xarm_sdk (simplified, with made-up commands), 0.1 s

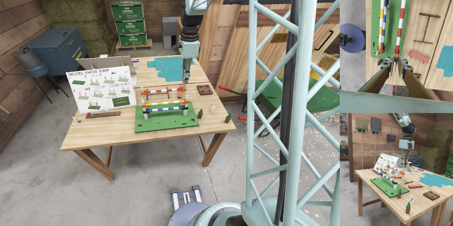R 786 142 266, 0 0 -100, 99 17 0, 13. Base. Camera 59 213 754, 66 2 -75, 4 -100 0
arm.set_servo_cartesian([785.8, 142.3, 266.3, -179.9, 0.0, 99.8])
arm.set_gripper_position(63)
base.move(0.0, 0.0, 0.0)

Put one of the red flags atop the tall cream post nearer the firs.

arm.set_servo_cartesian([786.3, 142.5, 263.4, -180.0, 0.0, 99.8])
arm.set_gripper_position(36)
